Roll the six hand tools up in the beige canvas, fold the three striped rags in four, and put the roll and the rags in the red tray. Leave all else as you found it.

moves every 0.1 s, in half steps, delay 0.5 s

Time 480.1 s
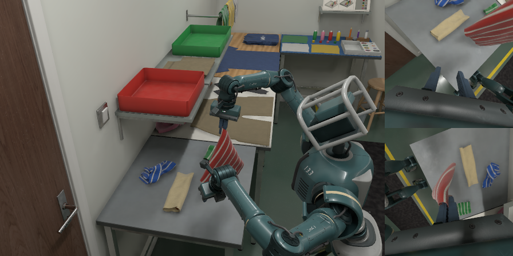C531 R523686556491599507406489532002e586648596 L509721498483584552593497536040e552683403

R500494500504500500500 L509522527532518502500
L509522527534518502500
R500496500502500500500 L507522527532518502500
R500494500502500500500 L509522527532518502500
R500496500504500500500 L509520525530518501500e484532512
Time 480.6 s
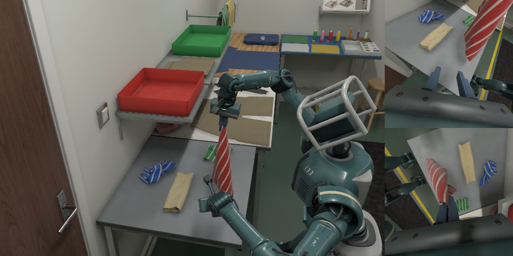C531 R523683557491599512406488531002e586647593 L510728499491566575599498514040e557695395

R500496500 L510516521526516501500e486532513
R500498500502500500500 L506512515520512502500e488532513
R500498500 L505510511514508502500e491524511
L503504506508504501500
hold
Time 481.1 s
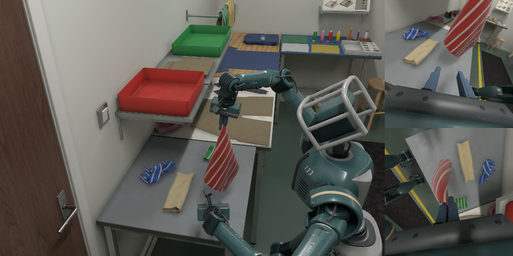C531 R523681557491599515406487531002e586646592 L512734507505540591600498496040e555706396

hold
hold
hold
hold
hold
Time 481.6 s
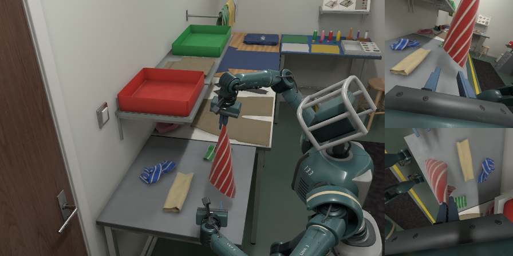C531 R523681557491598516406486531002e586646591 L514737510514524596599500486040e552713399

hold
hold
hold
hold
hold
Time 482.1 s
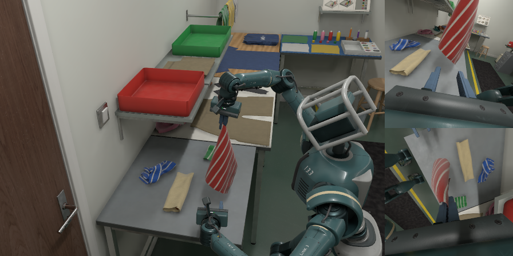C531 R523681557491598516406486531002e586646591 L514737510514524596599500486040e552713399

hold
hold
hold
hold
hold
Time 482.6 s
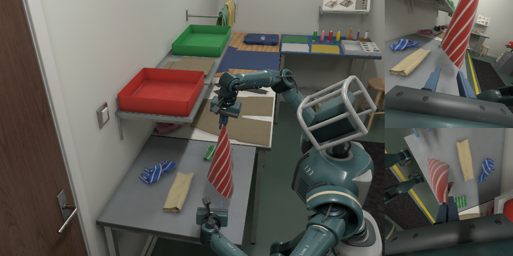C531 R523681557491598516406486531002e586646591 L514737510514524596599500486040e552713399

hold
hold
hold
hold
hold
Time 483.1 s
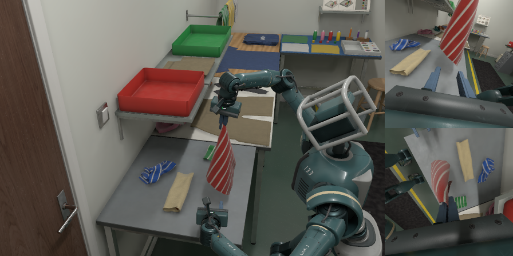C531 R523681557491598516406486531002e586646591 L514737510514524596599500486040e552713399

hold
hold
hold
hold
hold
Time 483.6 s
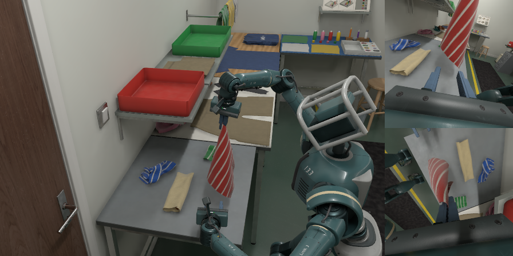C531 R523681557491598516406486531002e586646591 L514737510514524596599500486040e552713399

hold
hold
hold
hold
hold
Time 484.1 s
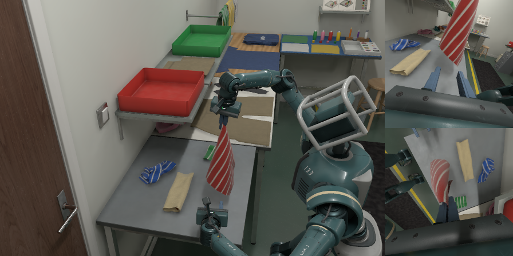C531 R523681557491598516406486531002e586646591 L514737510514524596599500486040e552713399

hold
hold
hold
hold
hold
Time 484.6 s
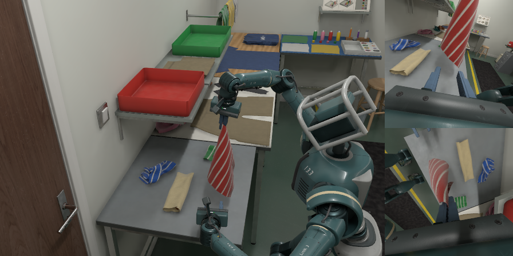C531 R523681557491598516406486531002e586646591 L514737510514524596599500486040e552713399

hold
hold
hold
hold
hold
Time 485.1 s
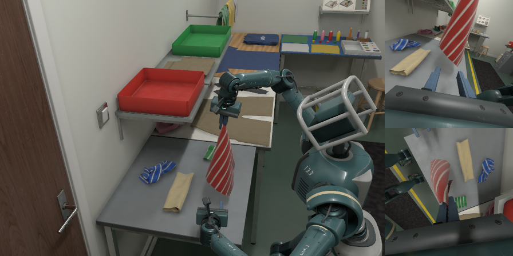C531 R523681557491598516406486531002e586646591 L514737510514524596599500486040e552713399

hold
hold
hold
hold
hold
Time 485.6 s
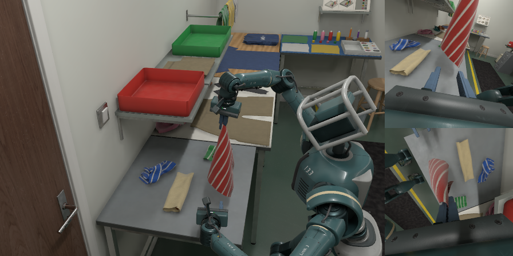C531 R523681557491598516406486531002e586646591 L514737510514524596599500486040e552713399

hold
hold
hold
hold
hold
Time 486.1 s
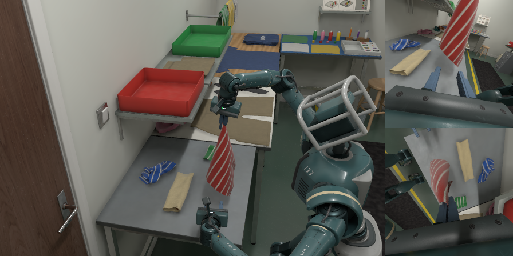C531 R523681557491598516406486531002e586646591 L514737510514524596599500486040e552713399

hold
hold
hold
R500500500500506502500
R500500500498514504500
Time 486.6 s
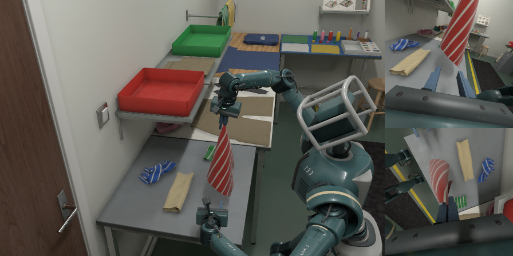C531 R523681557491598516406486531002e586646591 L514737510514524596599500486040e552713399

R500500500496520504500e508494497
R498500502493526505500
R498500500493532507500
R498502500493534507500
R498502500493534507500
R498500502493536507500
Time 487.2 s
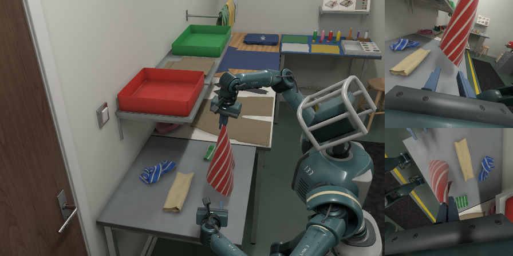C531 R523681557491598516409485538002e586646591 L514737510514524596599500486040e552713399

R498500502491536507500
R500500500491536507500
R500500500493536507500
R498500502493536507500e514490500
R498502502491536507500
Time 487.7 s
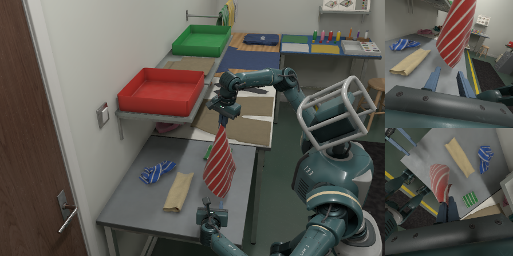C531 R522681557489599512426483565002e588645591 L514737510514524596599500486040e552713399

R498500500491534507500
R498500500493536507500
R498500500491536505500
R500502500490534501500
R500500500490536497500
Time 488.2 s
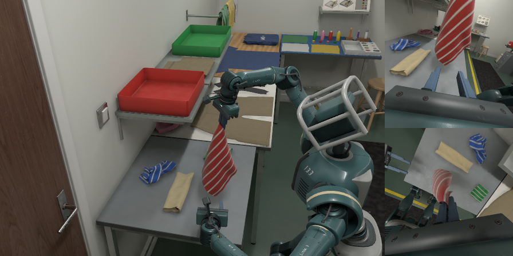C531 R522681557486599509453485587002e591643591 L514737510514524596599500486040e552713399

R500500498490536497500
R500500498490536497500e493506505
R500500500490536497500
R500502500490534497500
R500502498490534497500
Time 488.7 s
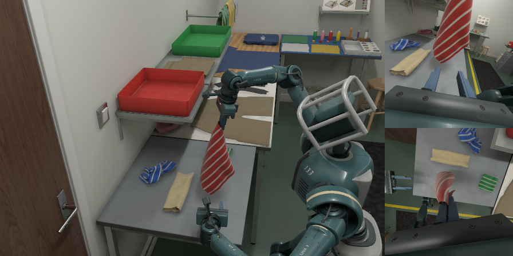C531 R521681557485599506486492599002e593642592 L514737510514524596599500486040e552713399

R500500498490536499500
R498500498488536499500
R498500498488534497500e497506508
R498500498488536497500e492510513
R500502498490536497500
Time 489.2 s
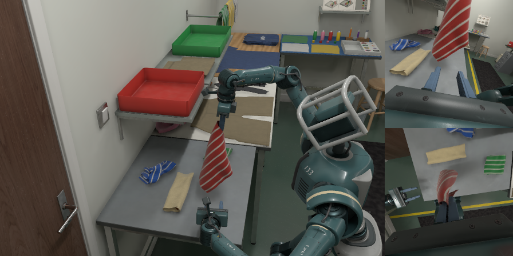C531 R521682557489599501519501598002e592642592 L514737510514524596599500486040e552712399

R500500500490536497500
R500500500490536497500
R500500498487532494500
R500500498483530492500
R500502498481530492500
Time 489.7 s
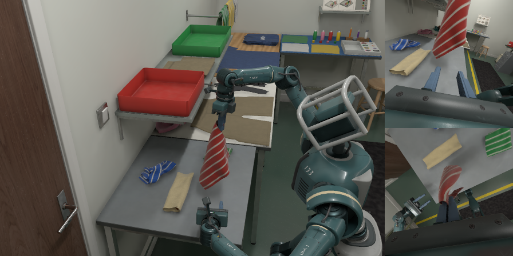C531 R521682556491599494551510585002e591643593 L514737510514524596599500486040e552712399

R500502498479532492500e497516528
R502500498479532492500
R500500498481530492500
R500500498481530492500
R500500498481530492500
